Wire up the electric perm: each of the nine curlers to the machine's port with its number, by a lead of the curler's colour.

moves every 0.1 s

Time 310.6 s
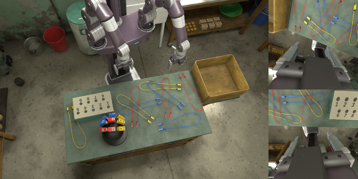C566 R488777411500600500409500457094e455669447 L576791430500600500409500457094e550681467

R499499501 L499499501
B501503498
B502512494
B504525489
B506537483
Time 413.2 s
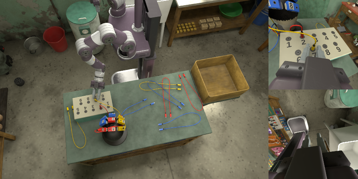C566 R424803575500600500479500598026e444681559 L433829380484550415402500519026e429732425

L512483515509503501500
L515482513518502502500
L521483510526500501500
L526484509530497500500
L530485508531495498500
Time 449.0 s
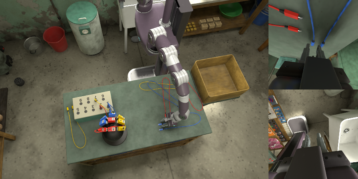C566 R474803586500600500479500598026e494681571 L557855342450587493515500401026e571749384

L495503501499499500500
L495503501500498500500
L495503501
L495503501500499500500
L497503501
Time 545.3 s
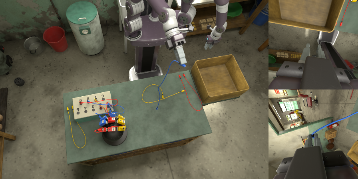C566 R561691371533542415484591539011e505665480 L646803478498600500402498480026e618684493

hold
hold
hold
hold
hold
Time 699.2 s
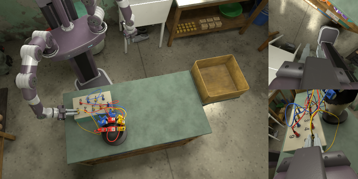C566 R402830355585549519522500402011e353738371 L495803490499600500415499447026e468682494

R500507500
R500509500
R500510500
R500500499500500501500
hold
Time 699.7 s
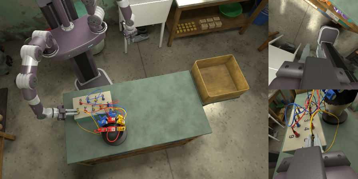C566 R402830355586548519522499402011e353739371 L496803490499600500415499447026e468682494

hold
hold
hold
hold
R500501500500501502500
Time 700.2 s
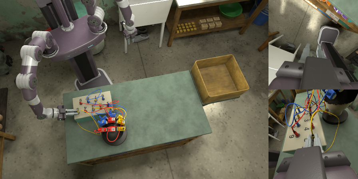C566 R402830355585549520522500403011e353739371 L495803490499600500415499447026e467681494

hold
Re501501505 Le501500500
R500501500500500500515
hold
R499500500
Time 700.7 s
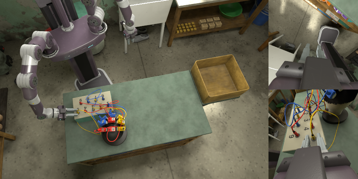C566 R402831355585550519522500402026e353739372 L495803490499600500415499447026e468681494

hold
hold
R500498502
R498497501
R492491500500502500500
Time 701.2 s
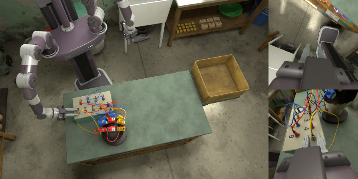C566 R402830354585550519522500402026e353738372 L495803490499600500415499447026e468681494

R485484499499505501500
R481478499494510503500
R478472500489514505500
R478466503485517509500
R479462506483519512500
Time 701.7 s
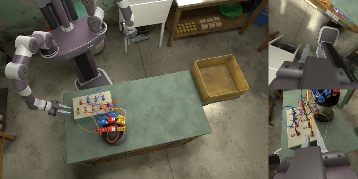C566 R391818353582557493501487401026e347719380 L495803490499600500415499447026e468681494

R479458508483519516500
R482454509483517518500
R485450509484515521500
R491451505486512524500
R504463492490506525500
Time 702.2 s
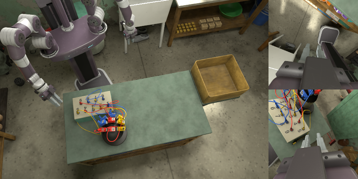C566 R382793357549572452483453413026e355686411 L495803490499600500415499447026e468681494

R517480479493501524500
R524503472497500521500e527507503 Le501500500
R525521472500500517500
R521528477503500513500
R518525483504500509500
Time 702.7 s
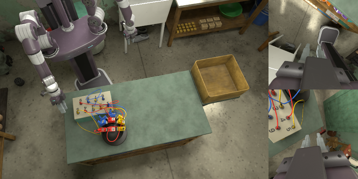C566 R393796344520583448501447415026e368692415 L496803490499600500415499447026e468681494

R514521489503501507500
R511520490503502506500e510531495
R513527487506503507500e518527477 Le503499500
R517538482510504509500
R519544481512505508500
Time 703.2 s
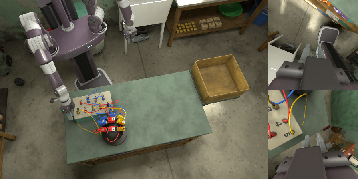C566 R402811338506591458505458409026e376710407 L495803490499600500415499447026e469681494

R519545483514505506500
R516546487515506504500
R514547490516506502500
R511546491516505500500
R509544492515505498500
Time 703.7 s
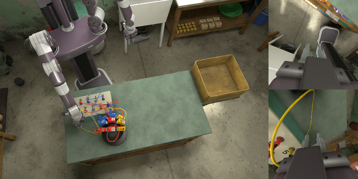C566 R411836331495599487497487401026e388735387 L496803490499600500415499447026e468681494

R506539494512504497500
R503534496508503497500
R501529497
R499524499
R499514499
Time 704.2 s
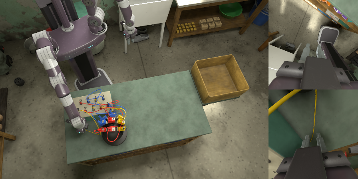C566 R413854330498600501493501400026e389757381 L496803490499600500415499447026e468681494

hold
hold
hold
hold
R499502500
R499504500
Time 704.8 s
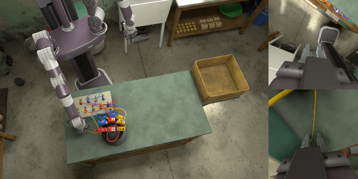C566 R413856330498600500493500400026e389759381 L496803490499600500415499447026e469681494

R500505501500500499500
R500505501e500500499
R500505500499499499500e501500498
R500505501e500502498 Le500501500
R500504501500500499500e500503499 Le502500500
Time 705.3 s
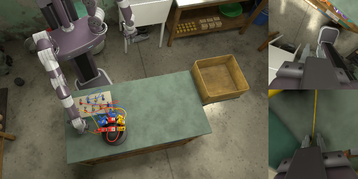C566 R413859329499600499494499400026e389760380 L496803490499600500415499447026e468681494

R500505501e500504499 Le503500500
R499504500e499504500
R499504501e500503499 Le501500500
R500503500e501502498 Le502500500
R500503500e499504500
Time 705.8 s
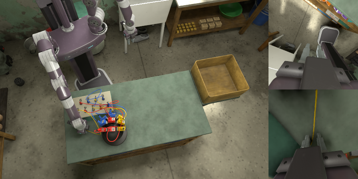C566 R413862329500600500493500400026e389762380 L496803490499600500415499447026e469681494

R499503501
R499503501
R499503501
R499504501
R499499501
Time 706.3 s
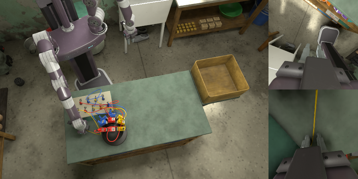C566 R413863329500600500493500400027e389764380 L496803490499600500415499447026e469681494

hold
hold
hold
hold
hold
R500499501500500500474
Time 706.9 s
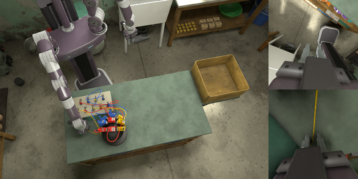C566 R413863329500600500493500400026e389763380 L496803490499600500415499447026e469681494

hold
hold
R499499500
hold
hold
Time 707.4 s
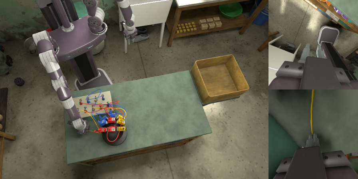C566 R413863329500600500493500400003e389764380 L496803490499600500415499447026e469681494

R499498501
R497490502
R495481503
R492472504
R490465505500500500500
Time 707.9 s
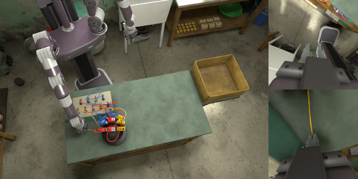C566 R411854330500600499493499400003e388754379 L496803490499600500415499447026e469681494

R487458506500502500500
R484454508499504499500
R483452509497507498500
R482452510496511498500
R481452511495513498500
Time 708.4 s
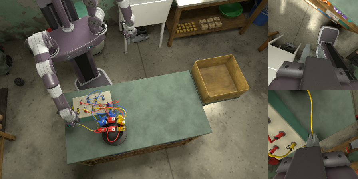C566 R403830334503600492480493402003e383726384 L496803490499600500415499447026e469681494

R481453511495515497500
R481454513495516496500
R481454514495517496500
R481454515495518496500
R482454517495519495500
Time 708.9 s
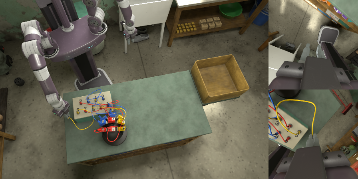C566 R393805341507598480451486414003e374701398 L496803490499600500415499447026e469681494

R483455518496519495500
R485455520496520494500
R487455522496521493500
R490455523496521492500
R493456525497522491500
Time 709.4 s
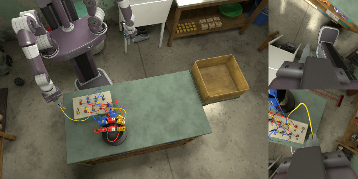C566 R386781352510594468421488440003e365684420 L496803490499600500415499447026e469681494

R497457527498522490500
R501458528498522489500
R504459530498522488500
R510461531500522486500
R515464531501521485500
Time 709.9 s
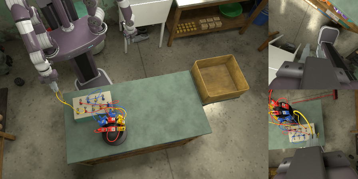C566 R388761366515590460404504473003e359671444 L496803490499600500415499447026e469681494

R520468532503520484500
R525471533505520483500
R530476532507520482500
R535481531509520482500
R539487528512519482500
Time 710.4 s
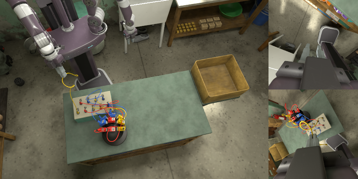C566 R404746385528588461408536516003e350667458 L495803490499600500415499447026e469681494

R543492527513518483500
R545497524514518485500
R546500522514518485500
R547504520514518486500e517495480
R548508519515517488500
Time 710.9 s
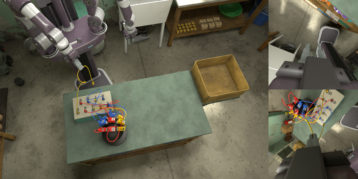C566 R428746397538588471431548555003e353666451 L496803490499600500415499447026e469681494

R547511516515517490500
R547515513514517492500
R546518511513516494500
R544522509513515496500
R542526507512515498500
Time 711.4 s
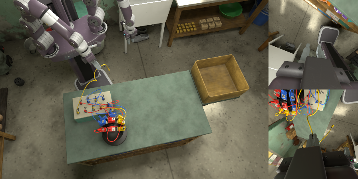C566 R452757404539590481457536583003e373667440 L496803490499600500415499447026e469681494

R540529505511515499500
R536532503509514500500
R530533502508512500500
R524533501507511501500
R519531500506509502500
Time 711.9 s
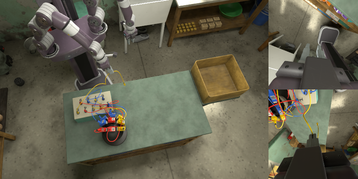C566 R469775405533594487477521595003e395677433 L496803490499600500415499447026e469681494

R515530499505507502500
R511527499503506502500
R508523499502504502500
R506520499502501502500
R504516499501500502500
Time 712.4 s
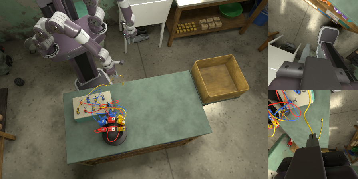C566 R474788405527596490482515597003e407687429 L496803490499600500415499447026e469681494

R502512500
R500506501500500501500
hold
hold
R498499500
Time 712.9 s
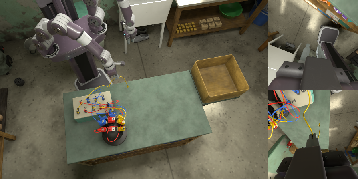C566 R475790405526596490482515597003e410689428 L496803490499600500415499447026e469681494

hold
hold
hold
R498499500
hold
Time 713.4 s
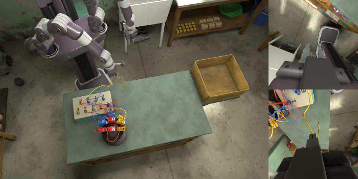C566 R475791404526596490482515597003e410689428 L496803490499600500415499447026e469681494

hold
hold
hold
hold
hold
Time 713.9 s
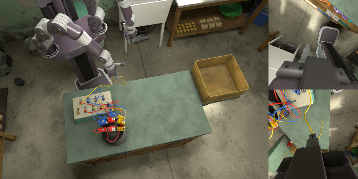C566 R475791404526596490482515597003e410689428 L496803490499600500415499447026e469681494

hold
hold
hold
hold
hold
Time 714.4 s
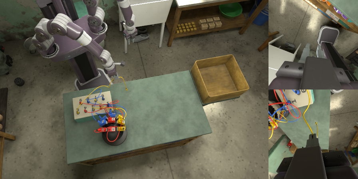C566 R475791404526596490482515597003e410689428 L496803490499600500415499447026e469681494

hold
hold
hold
hold
hold
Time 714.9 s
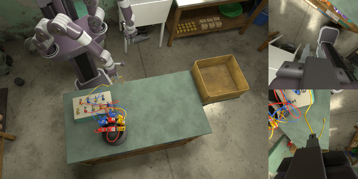C566 R475791404526596490482515597003e410689428 L496803490499600500415499447026e469681494

hold
R502507497501501500500
R506516493501501501500
R508523490501501502500
R509525489501501503500
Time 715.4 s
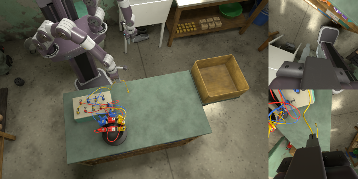C566 R478798401523597492483512598003e414695426 L496803490499600500415499447026e469681494

R509527489502502504500
R508529490502502504500
R507530492502502504500
R505530494502502504500
R502530497502502504500
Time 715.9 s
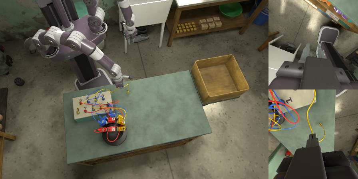C566 R482815397513599495486507599003e423711420 L496803490499600500415499447026e469681494

R500531499502503504500
R496531502502503504500
R492530506502502504500
R488527509502502504500
R485526511502502504500
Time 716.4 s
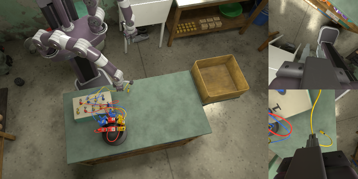C566 R479832399505600499490502599003e428725419 L496803490499600500415499447026e469681494

R482524512501501504500
R480523514501501503500
R479520515501501502500
R478519514
R476518514
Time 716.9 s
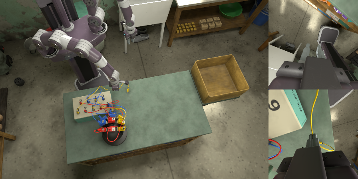C566 R469843406500600500491500600003e429729420 L496803490499600500415499447026e469681494

R475518514
R477516513
R478515511
R481512509
R484509507
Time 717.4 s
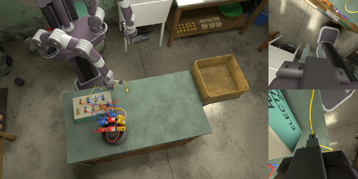C566 R457852412500600500492500600003e428731422 L496803490499600500415499447026e469681494

R488506506
R491504504
R495502502
hold
hold
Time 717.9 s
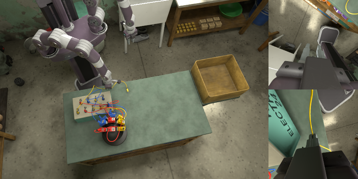C566 R454854414500600500491500600003e428731422 L496803490499600500415499447026e469681494

hold
hold
hold
hold
hold
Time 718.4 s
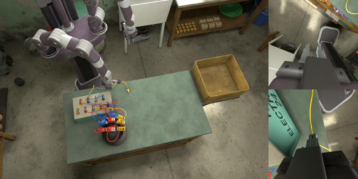C566 R454854414500600500491500600003e428731422 L496803490499600500415499447026e469681494

hold
hold
hold
hold
hold
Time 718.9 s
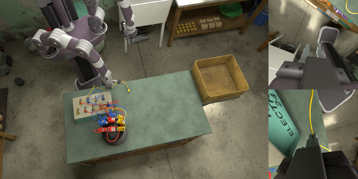C566 R454854414500600500491500600003e428731422 L496803490499600500415499447026e469681494

hold
hold
R503504500
R506508500500500500519
R508508500
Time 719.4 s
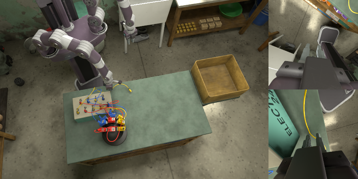C566 R456856414500600500491500600022e429734422 L496803490499600500415499447026e469681494

R508506500
hold
R500498500
R499490501
R501480501500500499504
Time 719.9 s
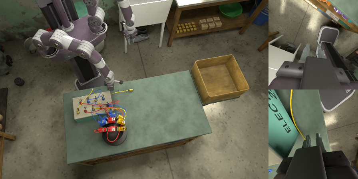C566 R458855414500600500491500600022e429735423 L496803490499600500415499447026e469681494

R503469500
R504462500
R506462500
R507466500
R504479500
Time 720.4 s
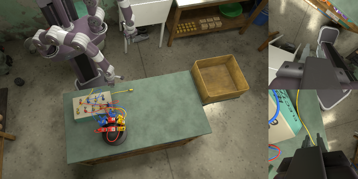C566 R462837414501600500491500600026e427720424 L496803490499600500415499447026e469681494

hold
hold
hold
hold
R501489501501500500518
R503479501502500498500
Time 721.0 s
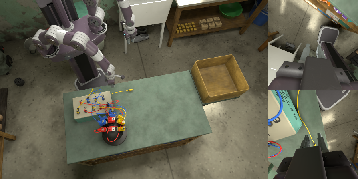C566 R463833414501600501491499600043e426718425 L496803490499600500415499447026e469681494

R509478500504499494500
R514484500506498491500
R519492500507497488500
R522498499507497485500
R524503499506498484500
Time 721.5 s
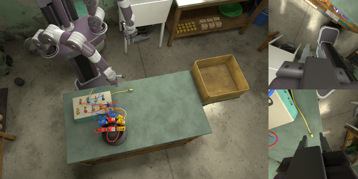C566 R472828414521597513486490599044e423714421 L496803490499600500415499447026e469681494

R523507499504498484500
R524512499501499483500
R525517499500499483500
R526523500499500483500
R527528500497500482500
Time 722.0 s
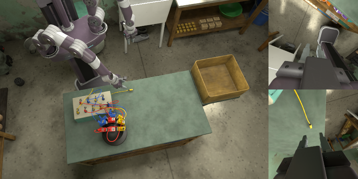C566 R486838413548586515482493598044e421729420 L496803490499600500415499447026e469681494

R523532500496501484500
R519533501497501488500
R513531502498501493500
R508526501
R503516501
